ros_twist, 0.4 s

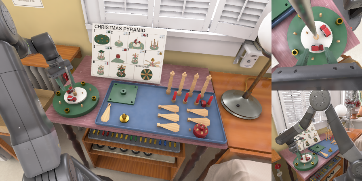R 384 328 77, -3 -33 -94, -99 11 -1, 47. Base. Camera 61 -282 643, 60 38 -70, 54 -84 1

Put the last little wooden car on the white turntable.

twist: {linear: {x: 0.176, y: -0.109, z: 0.057}, angular: {x: 0.02, y: 0.14, z: 0.52}}
gripper: {position: 0.047}
cmd_vel: {linear: {x: 0.000, y: 0.000}, angular: {z: 0.000}}
